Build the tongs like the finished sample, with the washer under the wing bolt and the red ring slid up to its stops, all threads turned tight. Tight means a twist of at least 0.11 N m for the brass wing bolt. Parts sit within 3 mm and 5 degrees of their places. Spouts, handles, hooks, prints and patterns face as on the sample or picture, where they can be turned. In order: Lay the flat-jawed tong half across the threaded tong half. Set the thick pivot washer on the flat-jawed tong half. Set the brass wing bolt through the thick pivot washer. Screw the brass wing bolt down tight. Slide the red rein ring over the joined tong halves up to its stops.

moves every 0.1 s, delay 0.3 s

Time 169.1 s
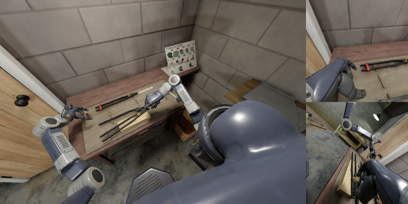C551 R500640346466594494416467458006t517532606i518562608m506543574r490540566l478539560e571624300 L396646341545582536563500422044t515494625i515413626m506457575r490460566l478460560e442627250

R512497497496513505500 L493523503500499500500
R510498497497509504500 L499518500
L500510499
R502499499499501500500
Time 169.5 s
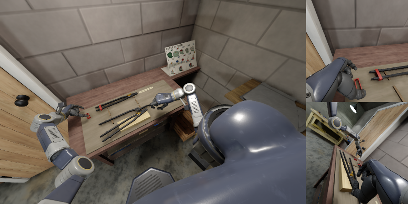C551 R509638345453588499412453491006t517532606i518562608m506543574r490540566l478539560e568632282 L383652348546581537563500422044t515494625i515413626m506457575r490460566l478460560e433620257

hold
hold
hold
L501500499
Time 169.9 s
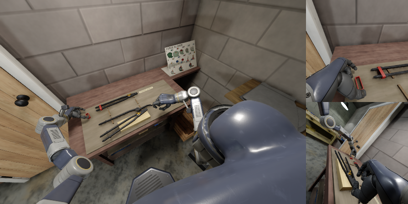C551 R511637345450587500413450500006t517532606i518562608m506543574r490540566l478539560e566634278 L383657348546581537563500423044t515494625i515413626m506457575r490460566l478460560e432620256

L501503499
L501505499
L500505498
L500505498
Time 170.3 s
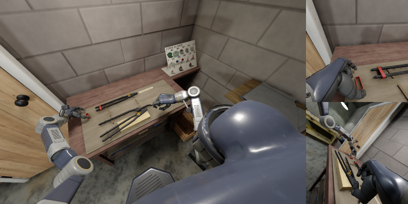C551 R511637345450587500413450500006t517532606i518562608m506543574r490540566l478539560e566634278 L383658348545581537563500423044t515494625i515413626m506457575r490460566l478460560e433620256

L500505499
L501505499
L500504499
L501505499
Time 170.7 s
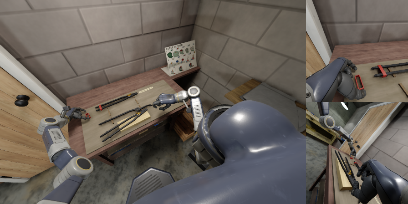C551 R511637345450587500413450500006t517532606i518562608m506543574r490540566l478539560e566634278 L383660348546581537563500423044t515494625i515413626m506457575r490460566l478460560e433620256

L500505499
L500505498
L500502499
L501501499
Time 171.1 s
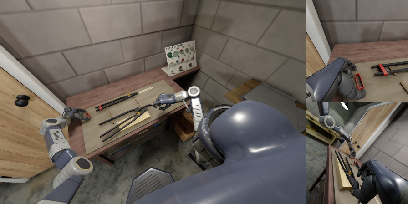C551 R511637345450587500413450500006t517532606i518562608m506543574r490540566l478539560e566634278 L383663348546581537563500423044t515494625i515413626m506457575r490460566l478460560e432620256

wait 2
Li500502500
Lt500497500i500504500
Li500504500
Li500504500
Lt500497500i500505500
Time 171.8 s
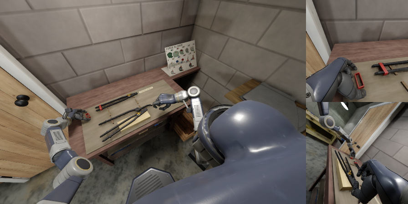C551 R511637345450587500413450500006t517532606i518562608m506543574r490540566l478539560e566634278 L383664348545581537563500423043t515493625i515413626m506457575r490460566l478460560e432620256

Li500505500
Lt500497500i500505500
Lt500497500i500505500
Lt500497500i500505500
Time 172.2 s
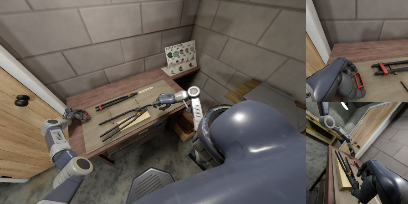C551 R511637345450587500413450500006t517532606i518562608m506543574r490540566l478539560e566634278 L383664348545581537563500423038t515491625i515419626m506457575r490460566l478460560e432620256

Lt499496500i500506500
Lt499496500i500506500
Lt499500500i500501500
Lt500494499i501506498m500500499
